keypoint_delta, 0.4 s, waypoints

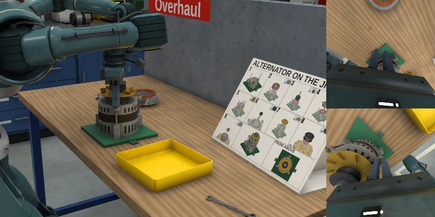R -148 411 1315, 0 100 0, -3 0 -100, 9. L -138 359 1569, 0 100 0, 89 0 -46, 14. Base. Camera 547, 0 31 95, 100 -1 0

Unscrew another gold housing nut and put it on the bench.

R500501500484500484516500515 L500500500 B500500500
